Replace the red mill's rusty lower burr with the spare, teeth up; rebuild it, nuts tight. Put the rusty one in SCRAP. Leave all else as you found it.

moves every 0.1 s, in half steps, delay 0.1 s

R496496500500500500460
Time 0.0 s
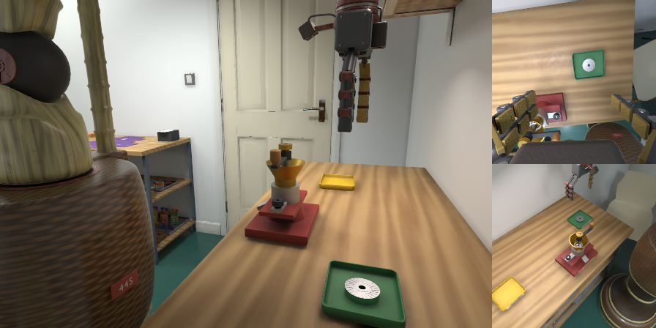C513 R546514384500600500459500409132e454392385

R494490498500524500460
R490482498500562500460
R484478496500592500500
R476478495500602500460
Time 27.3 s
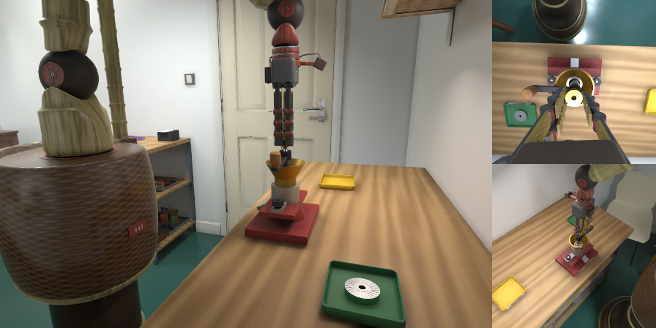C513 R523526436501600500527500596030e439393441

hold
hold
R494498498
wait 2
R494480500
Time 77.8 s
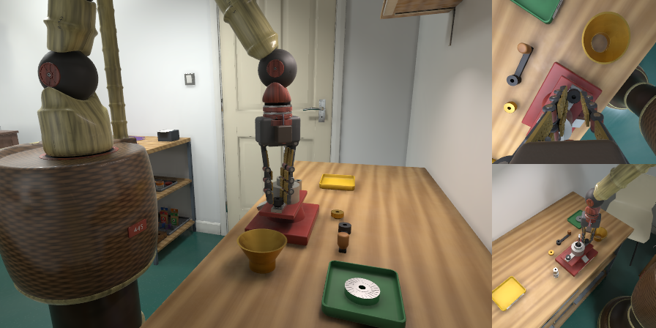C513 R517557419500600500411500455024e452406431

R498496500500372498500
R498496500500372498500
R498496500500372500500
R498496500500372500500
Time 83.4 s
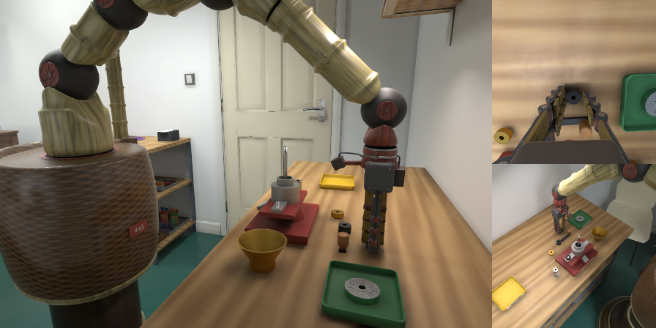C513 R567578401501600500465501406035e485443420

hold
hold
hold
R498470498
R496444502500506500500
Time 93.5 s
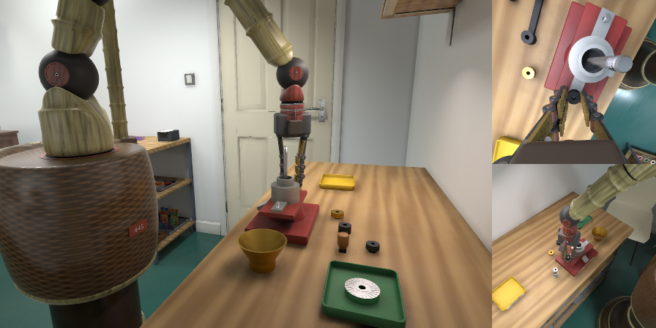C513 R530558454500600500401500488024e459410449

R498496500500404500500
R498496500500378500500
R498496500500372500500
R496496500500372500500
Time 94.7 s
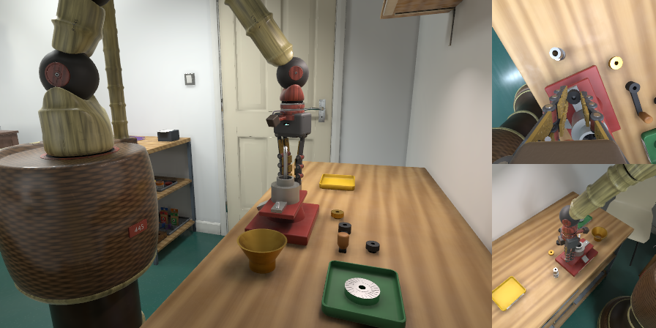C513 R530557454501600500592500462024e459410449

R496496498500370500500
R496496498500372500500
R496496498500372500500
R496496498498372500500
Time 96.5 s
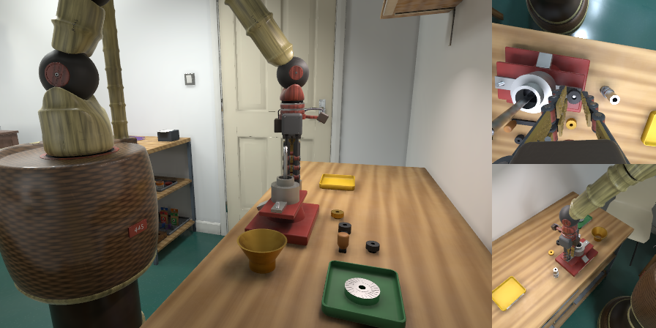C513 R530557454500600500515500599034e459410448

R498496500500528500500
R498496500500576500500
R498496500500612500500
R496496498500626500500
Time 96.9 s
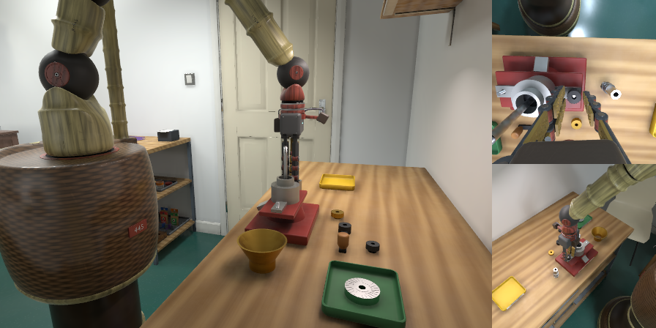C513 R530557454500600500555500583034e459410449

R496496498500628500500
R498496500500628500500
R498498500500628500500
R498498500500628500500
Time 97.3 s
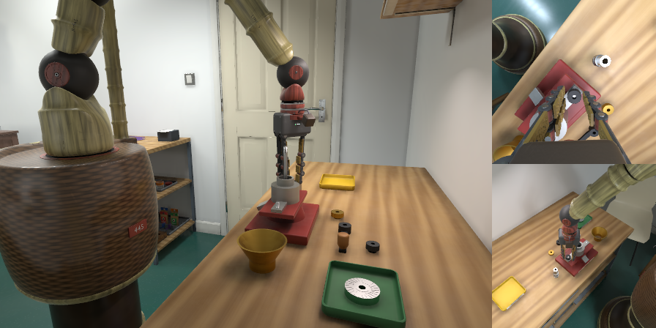C513 R530557454500600500598500520034e459410449

R496496498500628500500
R496496498500628500500
R498496498500630500500
R498496500500630500500
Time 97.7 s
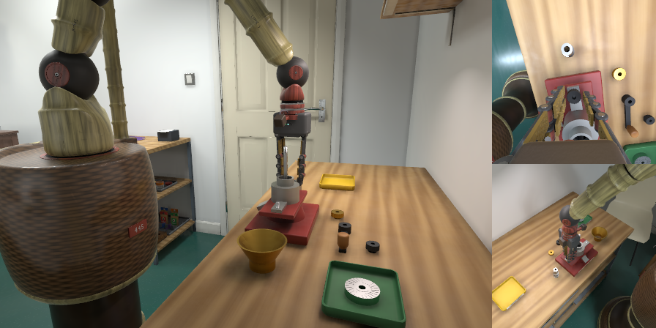C513 R530557454501600500569500428034e459410448

R498496500500628500500
R496496500500628500500
R498496498500628500500
R498496498500628500500
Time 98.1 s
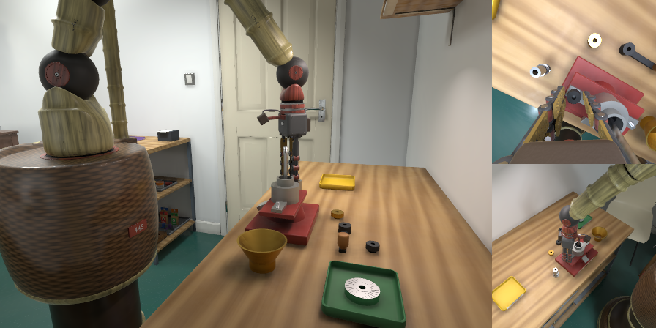C513 R530557454501600500486500401034e459410449

R498496500500628500500
R496498500500628500500
R496496500500628500500
R496496498500628500500
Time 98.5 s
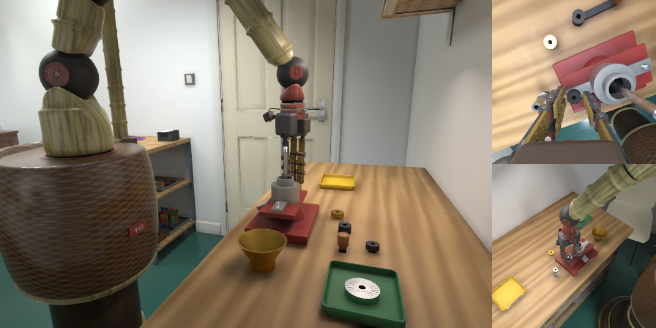C513 R530557454500600500420500439034e459410449

R498496498500602500480
R498496500500554498500
R498496500500516498500
hold
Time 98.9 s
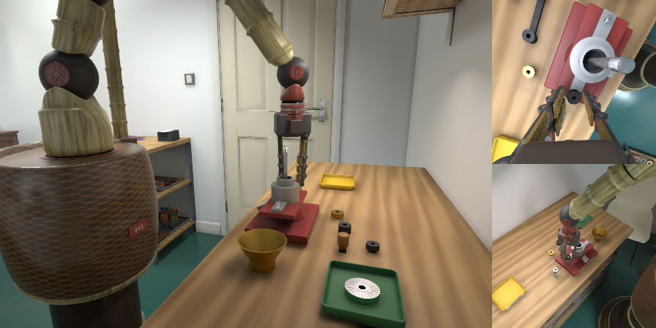C513 R530557454501600500400501493034e459410449

hold
hold
hold
hold
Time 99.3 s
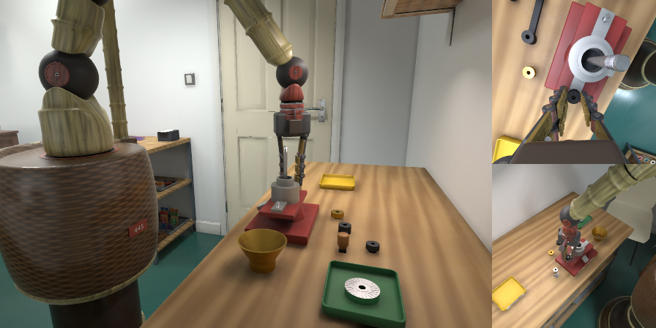C513 R530557454501600500400501492025e459410449

hold
hold
R498498500500474500500
R498496500500426500500
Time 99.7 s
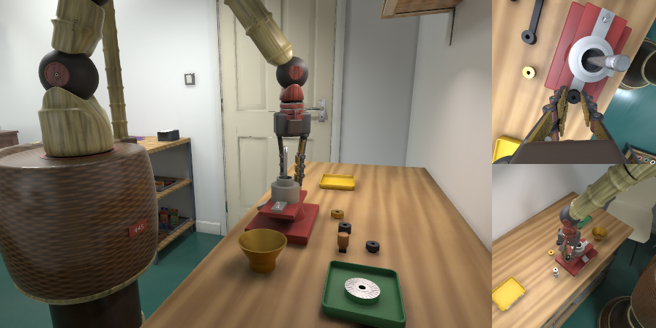C513 R530557454501600500400501491024e459410449

R498496500500388500500
R498496500500374500500
R498496500500372500500
R498496500500372500500
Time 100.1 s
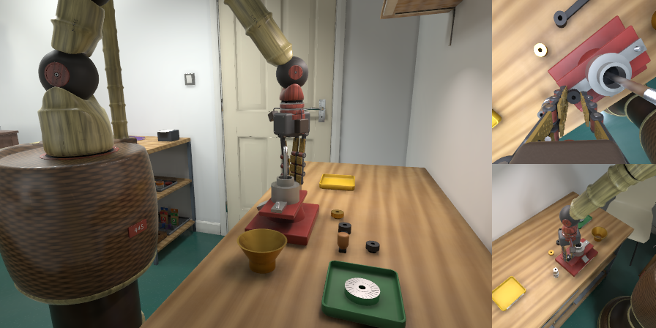C513 R530557454501600500433500425024e459410449

R498496500500372500500
R498496500500370500500
R496496500500370500500
R496496500500372500500
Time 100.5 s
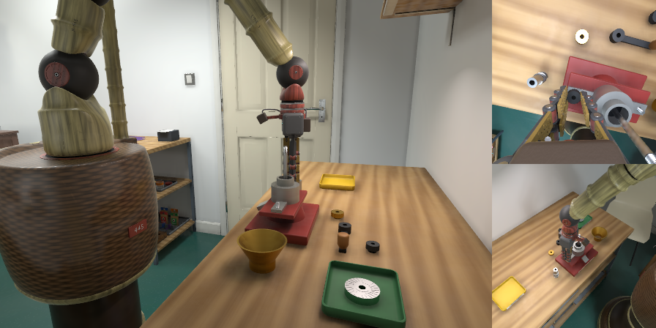C513 R530557454501600500517500401024e459410449

R496496500500372500500
R496496500500372500500
R496496500500372500500
R496496498500372500500
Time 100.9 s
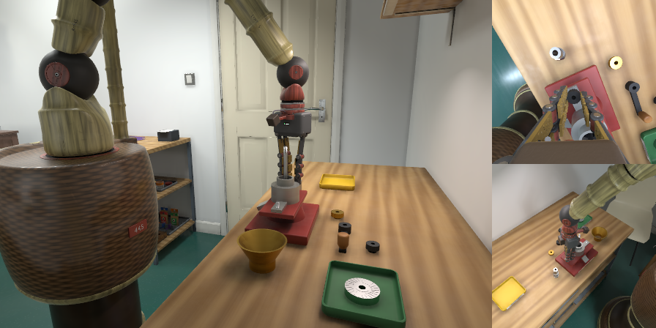C513 R530557454500600500587500452024e459410449

R496496498500370500500
R496496498500370500500
R496496498500372498500
R496496498500372498500
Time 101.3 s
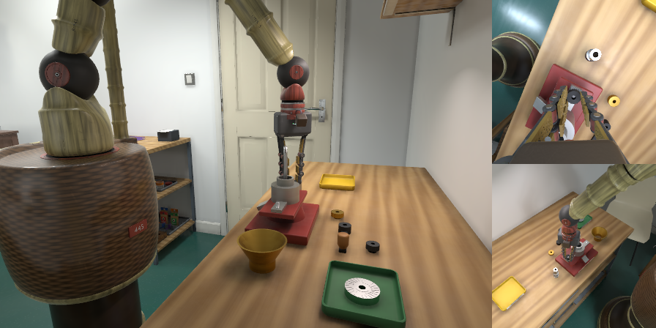C513 R530557454500600500592500539024e459410449

R496496498500372500500
R496496498500372500500
R498496498500398500510
R498496498500446500500
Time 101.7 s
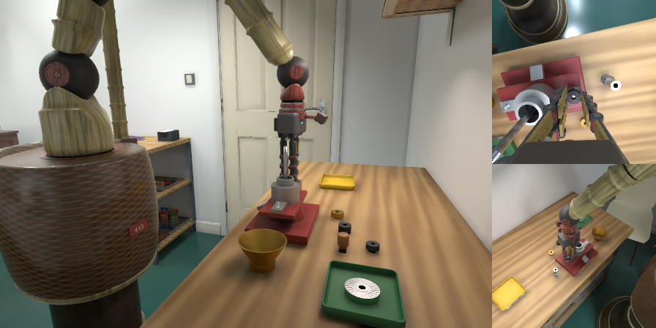C513 R530557454500600500529500596024e459410449

R498496498500484498500
hold
R496498500500500500500
hold
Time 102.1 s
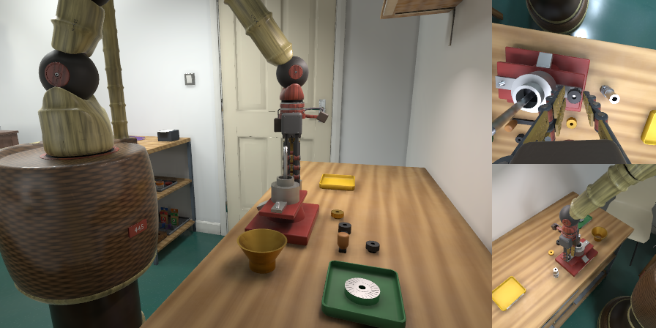C513 R530557454501600500515500599034e459410449

R498496500500526500500
R498496498500574500500
R498496498500612500500
R498496498500628500500
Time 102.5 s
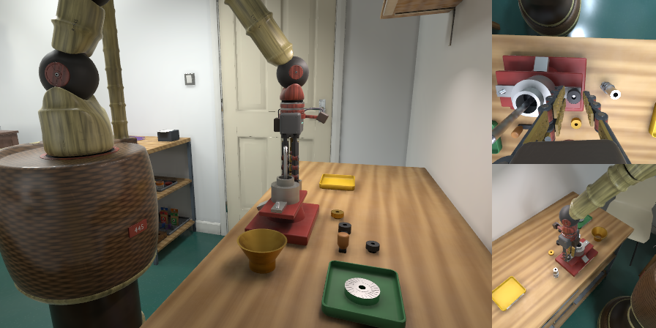C513 R530557454500600500546500589034e459410449

R498496500500628498500
R496496500500628500500
R496496500500628500500
R498496498500630500500
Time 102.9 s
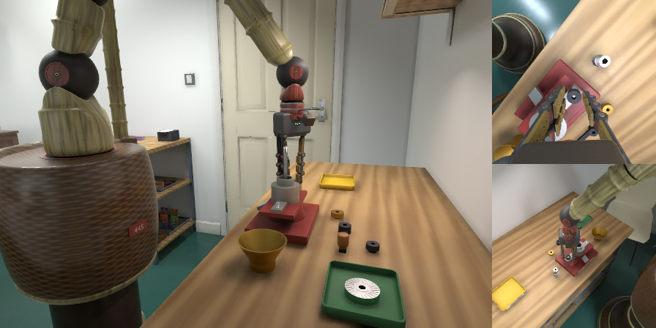C513 R530557454500600500600500509034e459410449

R498498498500628500500
R498498498500628500500
R498496500500628500500
R496496500500628500500
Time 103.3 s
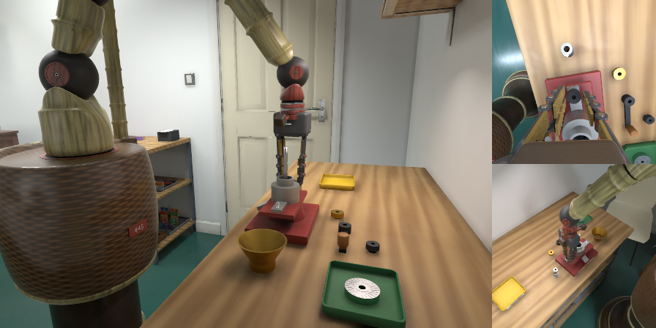C513 R530557454500600500577500436034e459410449

R496496500500628500500
R496496498500628500500
R498496498500628500500
R498496498500628500500
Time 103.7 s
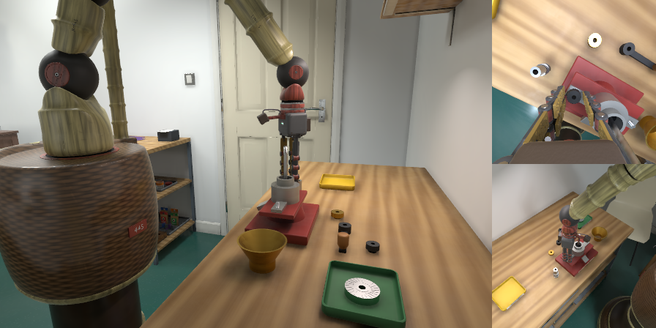C513 R530557454500600500498500400034e459410449

R498496500500628498500
R498496500500628498500
R496496500500628500500
R498496500500630500500
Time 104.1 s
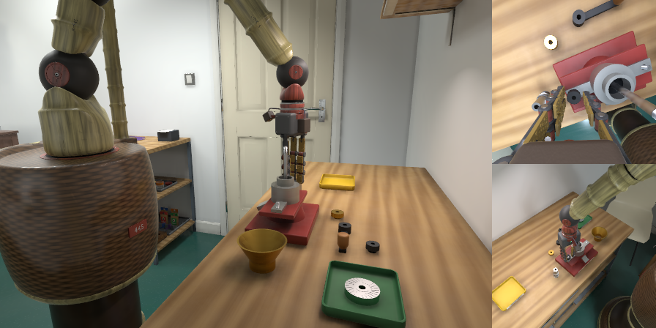C513 R530557454501600500414500448034e459410449

R498496500500630500500
R498498500500628500500
R496496498500600500480
R496496498500554498500
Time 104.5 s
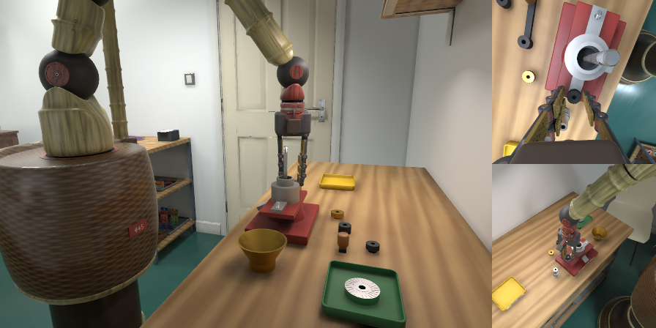C513 R530557454500600500403500523034e459410449

hold
hold
hold
hold
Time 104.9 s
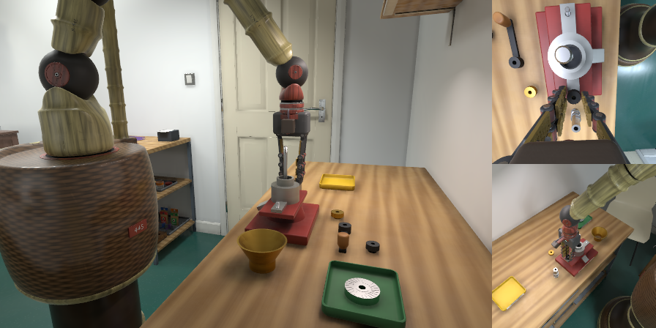C513 R530557454501600500407501536025e459410449

hold
hold
hold
hold
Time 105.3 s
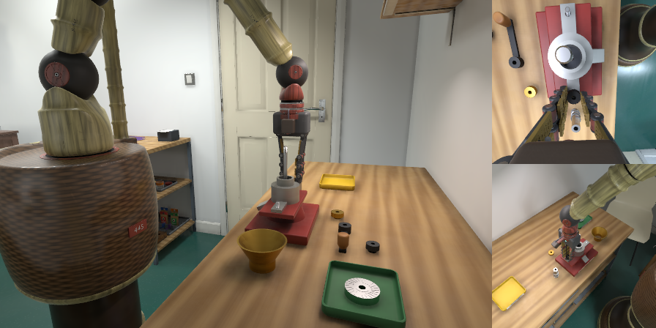C513 R530557454501600500407501536024e459410449

hold
hold
R498496500500450500500
R498496500500400500500
R498496500500374500500
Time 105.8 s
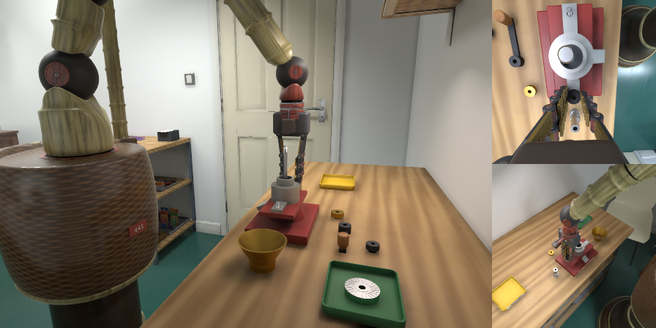C513 R530557454501600500400501504024e459410449

R498496500500372500500
R498496500500372500500
R498496500500372500500
R498496500500372500500
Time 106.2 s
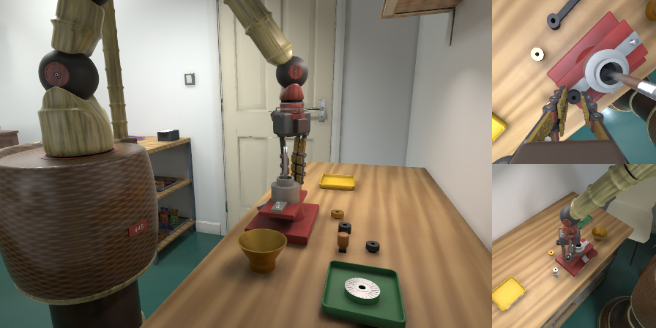C513 R530557454501600500426501433024e459410449

R496496500500372500500
R496496500498372500500
R496496500498372500500
R496496500498370500500
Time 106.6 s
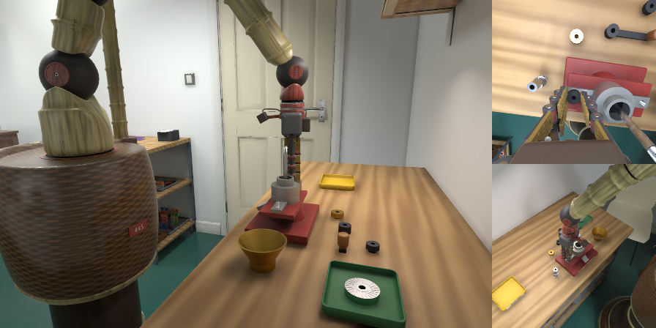C513 R530557454501600500506500400024e459410449

R496496500498370500500
R496496498498372500500
R496496498498372500500
R496496498500372500500
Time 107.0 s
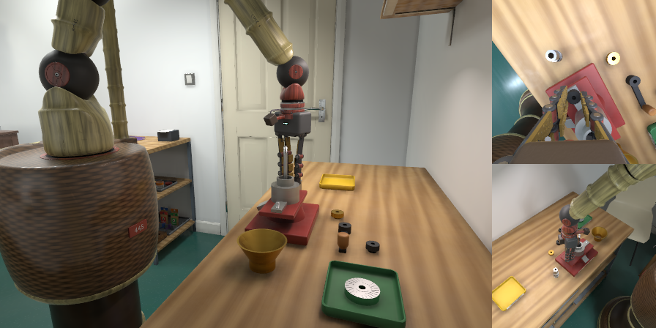C513 R530557454501600500582500442024e459410449

R496496498500372500500
R496496498500372500500
R496496498498370500500
R496496498500370498500
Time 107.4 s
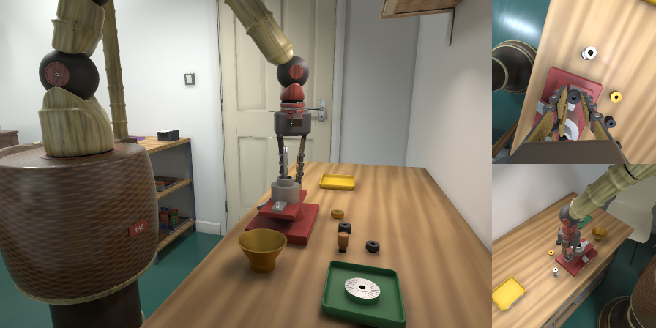C513 R530557454500600500596500528024e459410449

R498496498500372500500
R498496498500372500500
R498496498498380500500
R498492498500422498500
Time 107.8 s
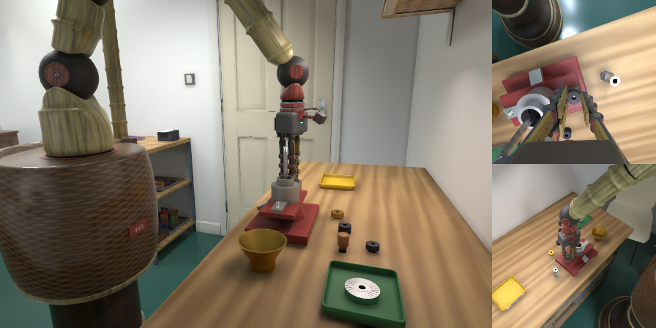C513 R530557454500600500538500592024e459410449

R498490498500468498500
R498490498
hold
R498494500500500500500
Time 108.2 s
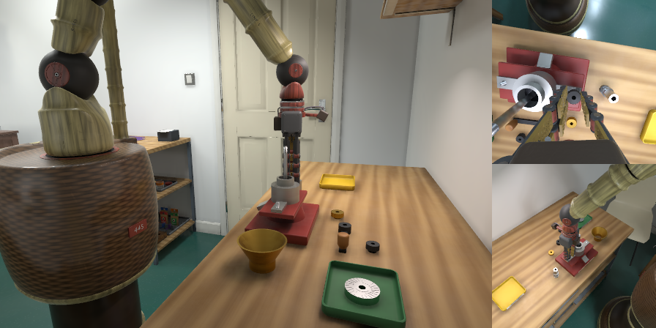C513 R530556454501600500515500599024e458409448

hold
R498496498
hold
hold
R498488498
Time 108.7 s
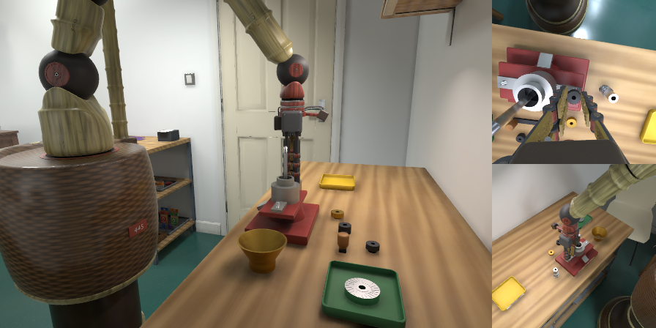C513 R530556454500600500515500599024e459409448

R498476498
R498458500
R496446502500506500500
R492448514500538500500
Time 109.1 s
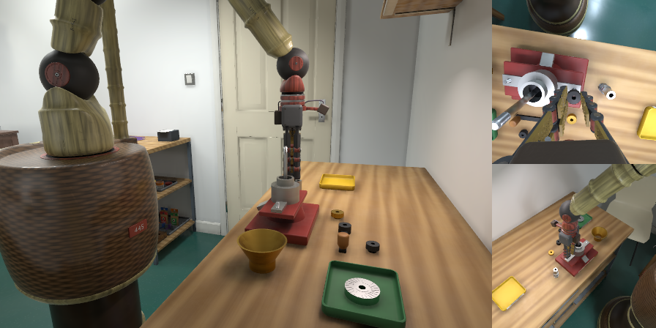C513 R530549454501600500516500599024e455405448

R489458528500576500500
R487472544500600500500
R489480552500606500500
R487492556500608500500
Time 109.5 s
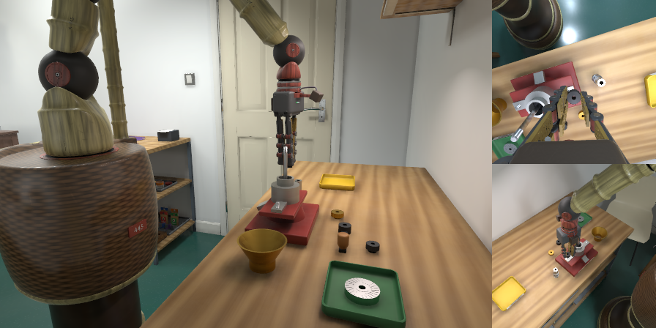C513 R528543464501600500577500564024e451402452

R485500556502610500500
R485512552502610500500
R485520548502610500500
R487532544502610500500
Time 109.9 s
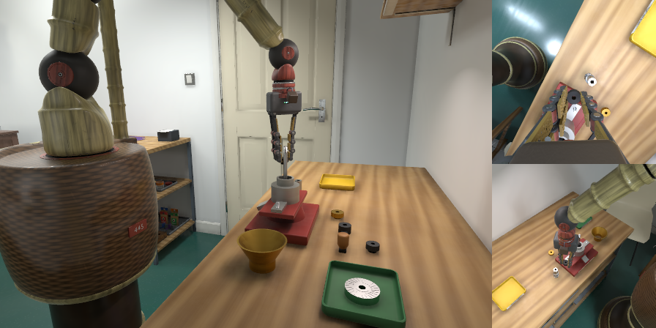C513 R526546473501600500600499503024e451403457

R489538540500610500500
R489544532500610500500
R491548526500610500500
R492550520502610498500
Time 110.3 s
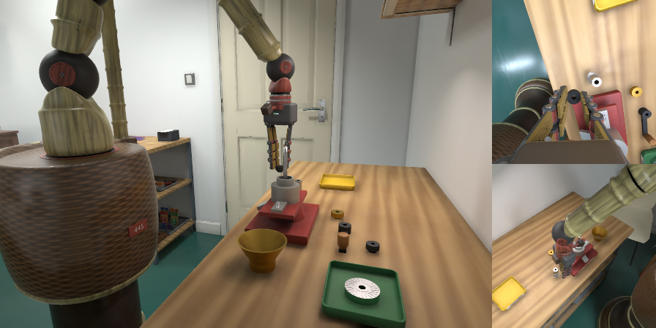C513 R524555480500600499574500432024e455408461

R494552514502610498500
R494552510502610498500
R496552506500608500500
R496550504500602500500
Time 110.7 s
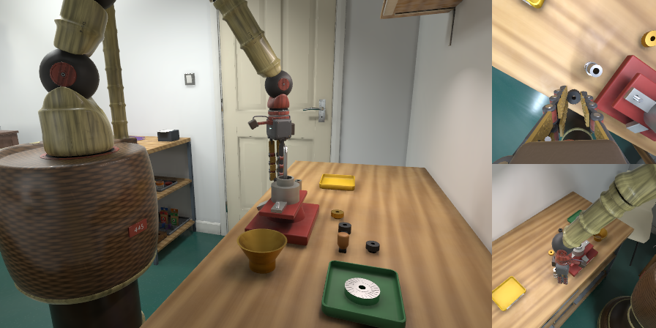C513 R524566483500600500506500400024e461415464

R496544502500588500500
R496524500500554498500
R498506500500522498500
hold
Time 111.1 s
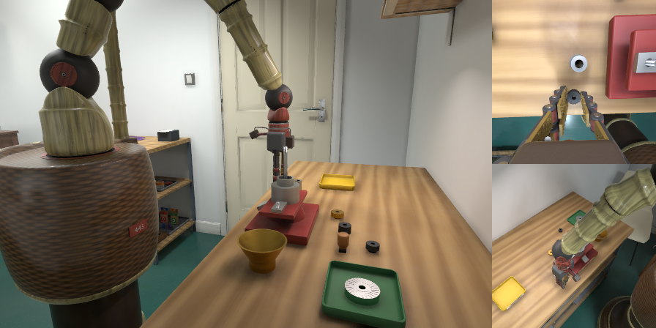C513 R524573483500600500465500406024e463419465

hold
hold
R498508498
R498518498
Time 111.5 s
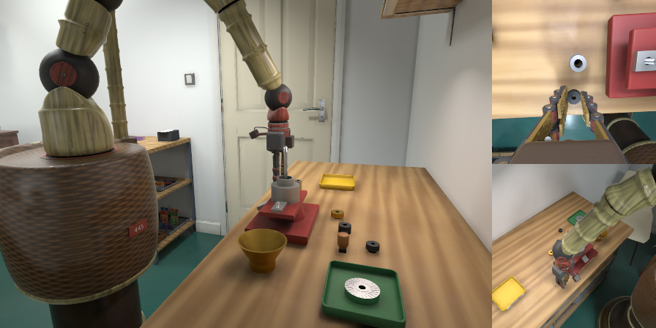C513 R524573483500600500465500406024e464419465

R496522498
R498514500500500498510
R496506500
hold
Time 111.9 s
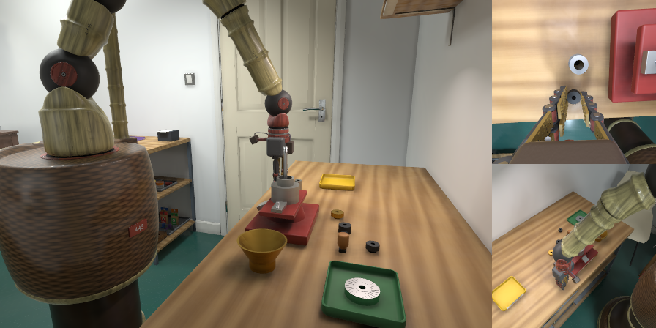C513 R524577483501600500465500406024e465422466

R496498498
hold
hold
hold
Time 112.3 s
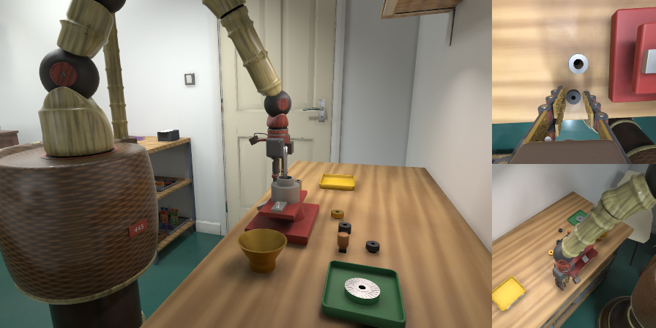C513 R524578483501600500465500406034e465422466

hold
R498470500
R498442498502500500523
R498404496
R496382488
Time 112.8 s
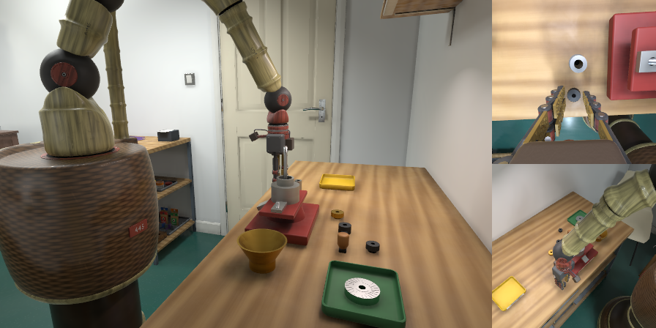C513 R524571483501600500465501406034e461415464

R499366476
R497368460
R499374440498500502500
R498384424
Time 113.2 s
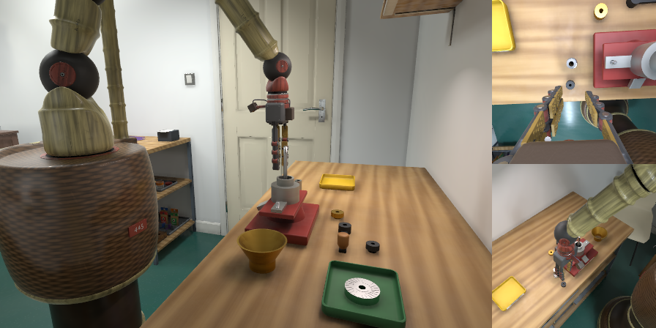C513 R523545478502600501465501406052e448401457

R500398404
R498412392500500502500
R497434380
R499452380
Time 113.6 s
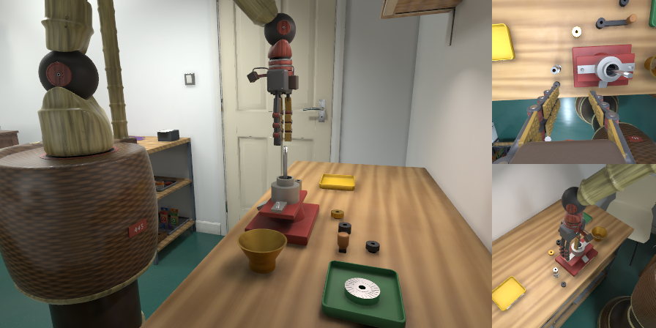C513 R523526458501600501466501406057e438393447

R496476392
R498494414
R497514446
R499530472
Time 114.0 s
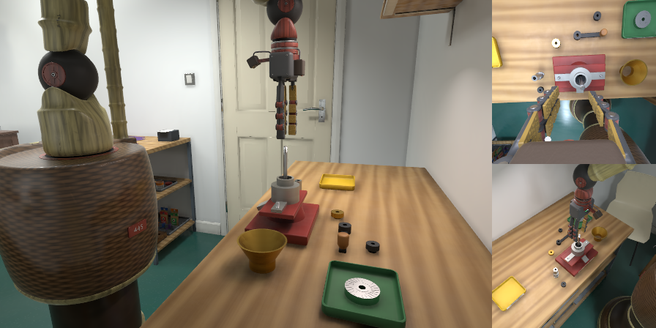C513 R523523438501600501465501406057e438392441

R498554490
R496572498
R496568500
R496550498
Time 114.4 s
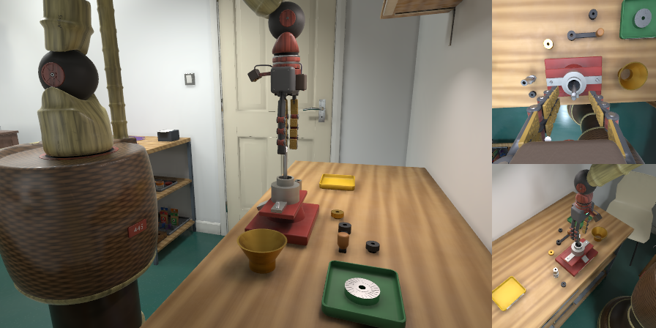C513 R524534437500600500466500406058e444397440

R498524498
hold
hold
R496496500
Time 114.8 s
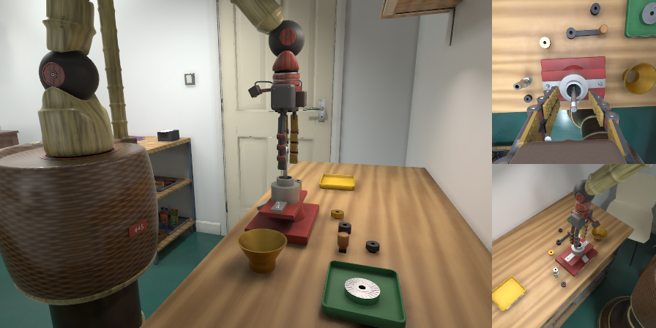C513 R524540436500600500465500406058e446399440

hold
R498504500
R498514498
R498528498
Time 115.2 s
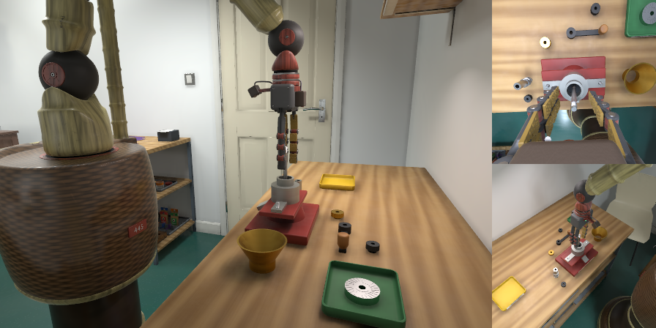C513 R524541437500600500466500406057e447399440

R498538500
R496540500
R496534500
R498520498500500498477
